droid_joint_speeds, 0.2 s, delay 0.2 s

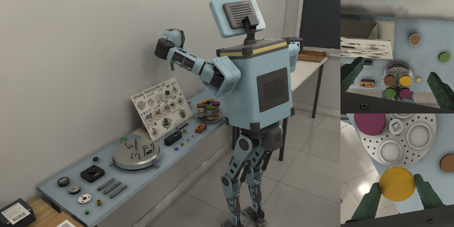R joints 105 75 -99 106 94 -83 -66, 405 -419 161, -2 7 -100, 99 12 -1, 57. L joints 133 37 -108 94 -66 90 -118, 471 200 338, 0 0 -100, 14 -99 0, 110. Torso joints 502. Base. Camera -1118 1245 895, 78 -46 -43, -54 -84 -7

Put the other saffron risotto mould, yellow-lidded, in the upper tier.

[-0.01, -0.03, 0.03, 0.12, -0.01, -0.01, 0.15, 0.57, 0.00, 0.00, 0.00, 0.01, 0.00, 0.00, 0.00, 0.00, 0.000, 0.000, 0.000, 0.00]
